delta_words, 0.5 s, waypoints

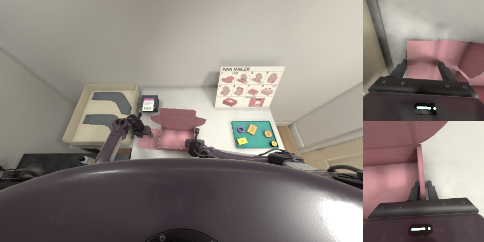R 87 835 278, 8 86 50, 100 -4 -8, 20. L -246 838 313, 6 100 -1, 100 -6 -7, 81. Base. Head 0 63. Camera 856, 0 89 45, 100 0 0

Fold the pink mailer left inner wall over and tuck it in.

R right 2 down 9 near 1 tipaway 1 tipright 1 L right 29 up 43 near 1 tipaway 0 close 1 B500500500 E501500
